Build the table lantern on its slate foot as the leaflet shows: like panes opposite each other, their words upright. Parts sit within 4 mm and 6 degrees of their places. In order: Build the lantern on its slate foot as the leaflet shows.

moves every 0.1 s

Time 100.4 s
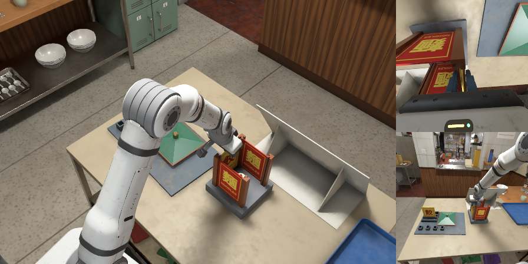C549 R524765452524594524429500570017e473642385

hold
hold
hold
R500493499
R500484499
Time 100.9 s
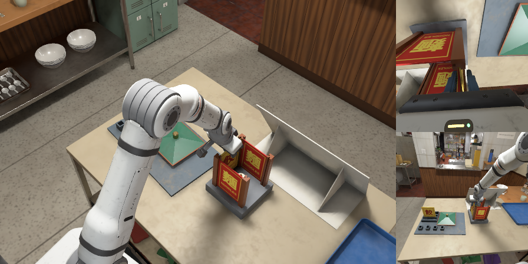C549 R524765452524594524429500570022e473641385

R500476500
R499472501
R494473506499496500500
R488474511499492500500
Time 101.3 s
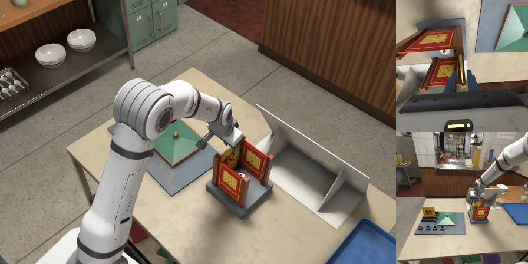C549 R524755453524594525429500570022e469637380

R480478519499486501500
R474481524499483501500
R469487528498481501500
R467492529498480501500
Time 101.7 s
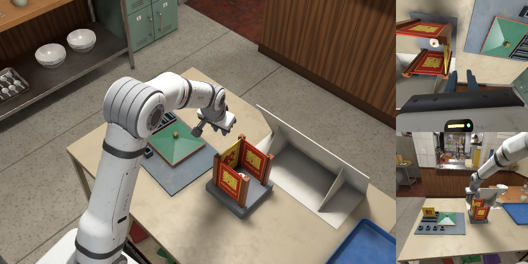C549 R513746462518595527414501552022e465636380

R466497531498480502500
R466500532498480502500
R465503533499480501500
R464505533499480500500
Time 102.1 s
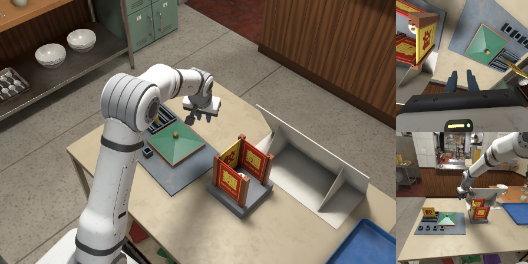C549 R500746475508596528403500526022e462639387

R463506533498480500500
R463508534498480501500
R463509535498480501500
R463510534498481500500
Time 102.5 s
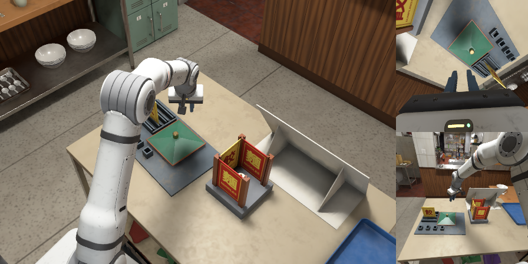C549 R485749489500596527400500498022e459645397

R463510534499481500500
R463510534499480500500
R464510534499480500500
R463510534498480500500
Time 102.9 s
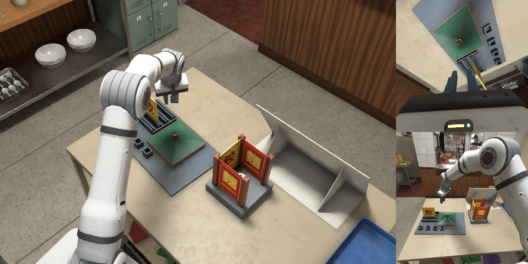C549 R470753502493597523404500471022e455654407

R463510534498481499500
R465510533499481499500
R466510531499481499500
R468509529499482500500
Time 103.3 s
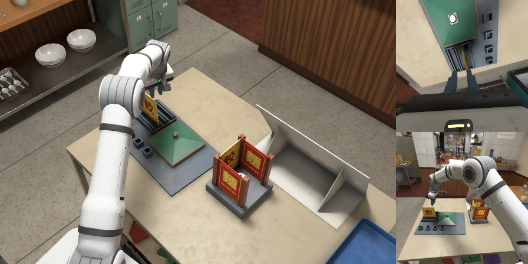C549 R456757516489598518416500446022e450667418

R475507523500486500500
R484504515500491500500
R493501507500495500500
R497500502
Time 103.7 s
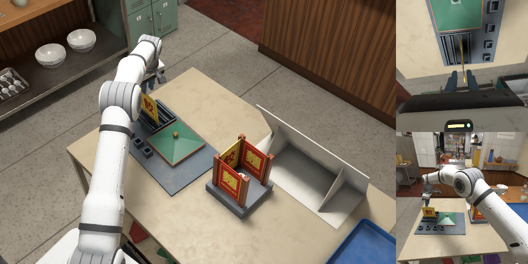C549 R448759522487598515424500435022e447676424

hold
hold
hold
hold
R501508500
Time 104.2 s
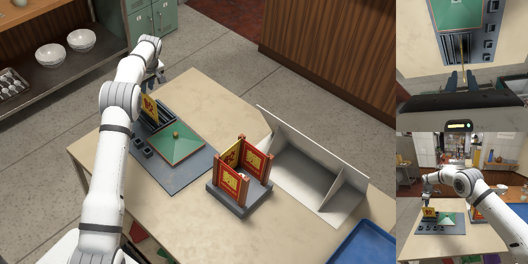C549 R448760523486598515425500434022e447676424

R501516500
R500524500
R500525500
R499523499
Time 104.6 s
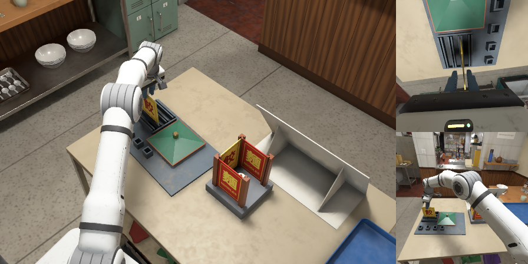C549 R448766523486598515425500434022e448680426

R500518500
R500510500
R500503500
hold
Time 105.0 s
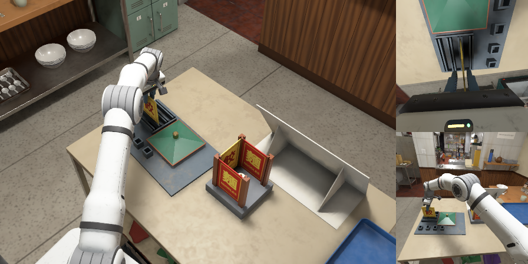C549 R448773523486598515425500434022e448682427

R500499500500500500478
R500500500
hold
hold
